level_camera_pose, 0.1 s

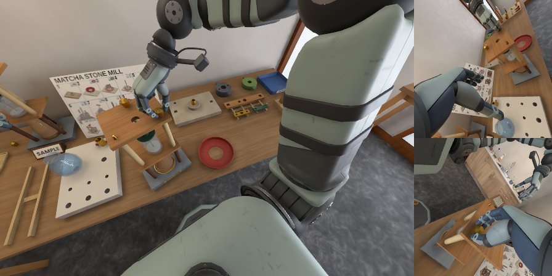R -128 269 258, 0 100 -4, -79 -3 -61, 17, tips 13 23 105, 21 53 106, 5 53 105, -8 37 47. L -417 209 129, 0 100 0, -50 1 -87, 79, tips 12 7 104, 18 -85 105, 4 -85 106, -10 -85 103. Base. Head -32 57. Camera 629, 0 84 54, 100 0 0
R468567315500600496421497439017t500500500i500500500m500500500r500500500 L396552282500600500450501413079t500500500i500500500m500500500r500500500 B500500500 E500500

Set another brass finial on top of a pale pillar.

R468566315500600495421497439018m500501500 L396552282500600500450501413080 E501500
